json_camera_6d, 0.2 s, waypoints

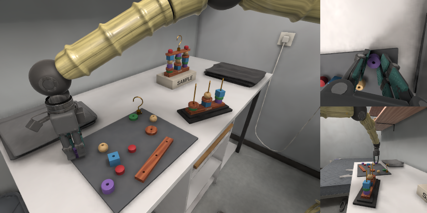R -261 129 531, 0 86 52, -43 -47 77, 29. Camera 1204, 1 -86 -52
{"arm": {"position": [-0.261, 0.129, 0.531], "rotation": [-0.901, 0.223, -0.373, -0.434, -0.467, 0.770], "gripper": 0.029}}

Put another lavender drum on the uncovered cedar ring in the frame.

{"arm": {"position": [-0.261, 0.126, 0.529], "rotation": [-0.901, 0.223, -0.373, -0.434, -0.467, 0.770], "gripper": 0.018}}
